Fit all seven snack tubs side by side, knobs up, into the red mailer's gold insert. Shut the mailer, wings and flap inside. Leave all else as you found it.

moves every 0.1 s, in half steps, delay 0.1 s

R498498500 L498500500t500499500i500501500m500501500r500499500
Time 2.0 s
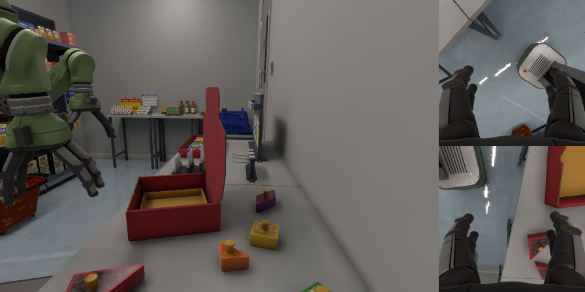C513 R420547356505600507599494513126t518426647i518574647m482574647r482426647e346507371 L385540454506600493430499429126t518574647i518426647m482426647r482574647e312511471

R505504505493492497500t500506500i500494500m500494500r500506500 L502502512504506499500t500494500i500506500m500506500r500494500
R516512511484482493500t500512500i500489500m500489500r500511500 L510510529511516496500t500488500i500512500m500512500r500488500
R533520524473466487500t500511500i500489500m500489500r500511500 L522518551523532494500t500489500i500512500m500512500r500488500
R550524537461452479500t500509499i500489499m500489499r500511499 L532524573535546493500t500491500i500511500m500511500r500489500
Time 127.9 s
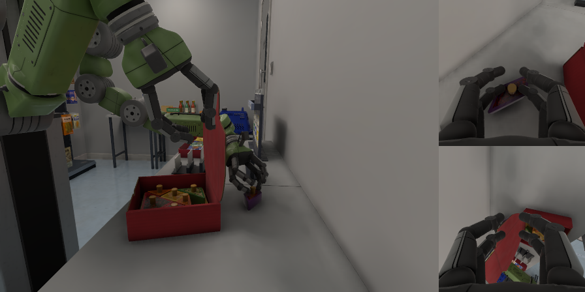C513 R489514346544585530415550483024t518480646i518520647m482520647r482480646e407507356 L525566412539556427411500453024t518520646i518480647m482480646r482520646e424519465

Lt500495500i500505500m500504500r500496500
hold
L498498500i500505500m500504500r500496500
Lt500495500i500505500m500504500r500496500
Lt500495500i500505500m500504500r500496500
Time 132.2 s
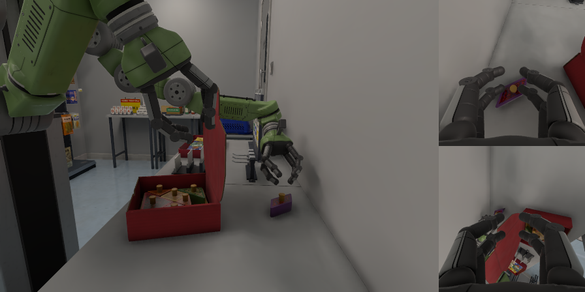C513 R489514346544585530415550483024t518480646i518520647m482520647r482480646e407507356 L543556403506563423400501493024t518520646i518480646m482480646r482520647e464501460

L488516480523504502500
L494516491516504501500
L496510499
hold
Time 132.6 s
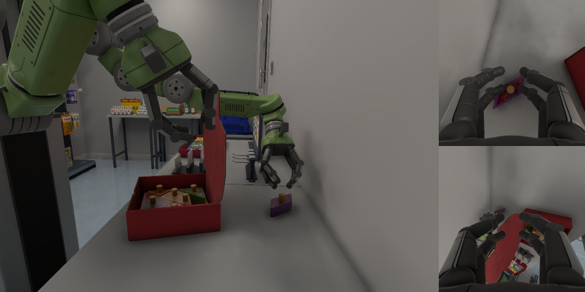C513 R489514346544585530415550483024t518480646i518520647m482520647r482480646e407507356 L542559399503573432400500496024t518520646i518480646m482480646r482520647e465498456

hold
hold
L500512500
L502528500
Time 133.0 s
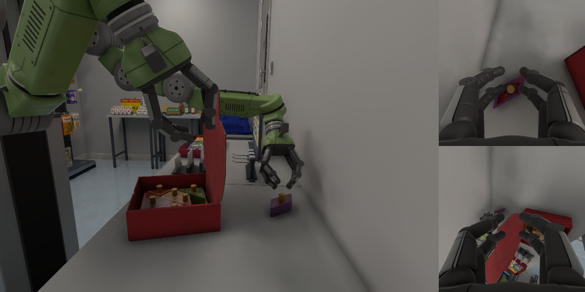C513 R489514346544585530415550483024t518480646i518520647m482520647r482480646e407507356 L542559400502574433400500497024t518520646i518480646m482480646r482520647e466498455

L500532500
L498528500
L496516503
hold
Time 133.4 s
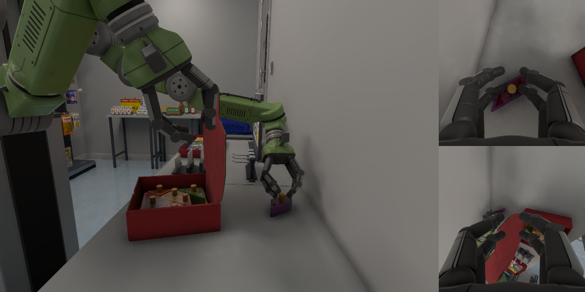C513 R490514346544585530415550483024t518480646i518520647m482520647r482480646e407507356 L542566399502574433400500497024t518520646i518480646m482480646r482520647e468497455

hold
L496496501502500500500
hold
hold
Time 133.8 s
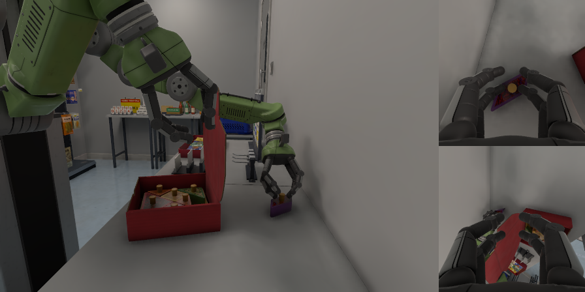C513 R489514346544585530415550483024t518480646i518520647m482520647r482480646e407507356 L542567400502574433400500497024t518520646i518480646m482480646r482520647e468497455

Lt500498500i500502500m500502500r500497500
L496498501t500495500i500504500m500504500r500495500
Li500504500m500504500
Lt500496500i500504500m500504500r500495500
Lt500496500i500504500m500505500r500495500
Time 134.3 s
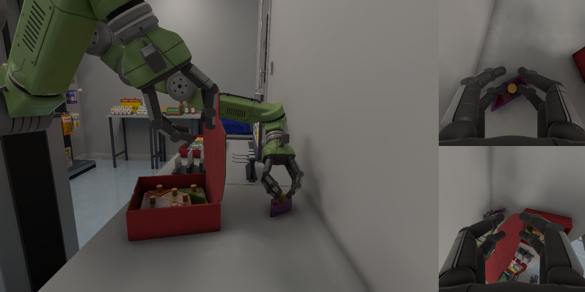C513 R489514346544585530415550483024t518480646i518520647m482520647r482480646e407507356 L543567399502574433400500497017t518516646i518483646m482483646r482516647e468497455

Lt500496500i500504500r500495500
Lt500496500i500504500m500499500r500500499
Lt500496500i500504500r500500499
Lt500496500i500504500m500500499
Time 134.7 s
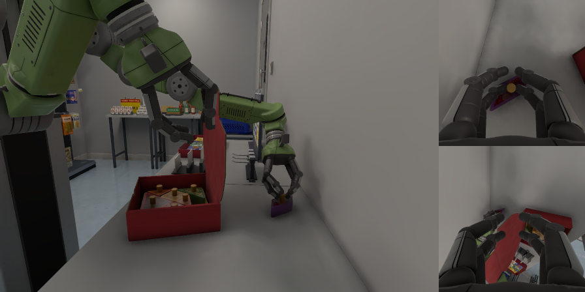C513 R489514346544585530415550483024t518480646i518520647m482520647r482480646e407507356 L543567399502574433400500497009t518512646i518487646m482484647r482514647e468497455

Lt500496500i500505500
Lt500496500i500505500
Lt500496500i500505500
Lt500499499i500502499m500502499r500498499
